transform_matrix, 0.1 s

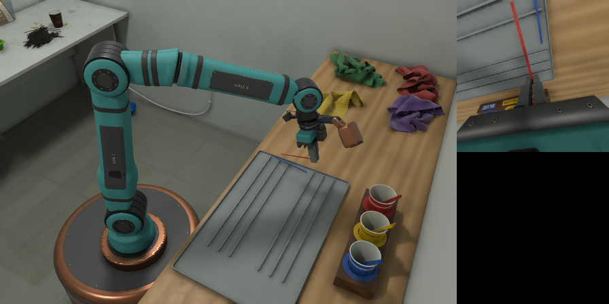R 468 506 119, 26 9 -96, -35 94 0, 5. Camera 1030 -277 977, -59 46 -67, 61 79 0
matrix: -0.901 -0.346 0.263 0.468 -0.333 0.938 0.095 0.506 -0.279 -0.002 -0.960 0.119; gripper: 0.005

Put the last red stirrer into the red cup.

matrix: -0.824 -0.329 0.461 0.513 -0.289 0.944 0.158 0.518 -0.488 -0.003 -0.873 0.152; gripper: 0.007
